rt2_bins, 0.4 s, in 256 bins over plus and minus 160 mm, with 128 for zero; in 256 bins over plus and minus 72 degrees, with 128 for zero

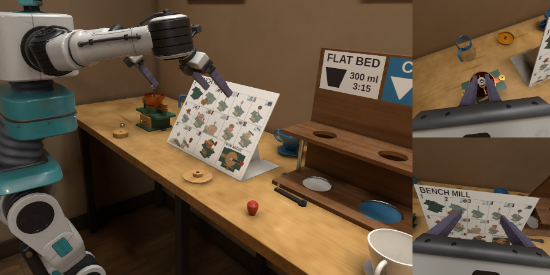R 557 -261 253, 71 -4 -71, -5 -100 0, 114. L 571 174 200, 57 -14 -81, -24 -97 1, 23. Base. Camera -198 -1109 492, 61 72 -34, 77 -64 3

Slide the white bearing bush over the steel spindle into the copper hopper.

0 128 128 128 128 128 128 27 128 128 123 128 128 128 255 128 128 128
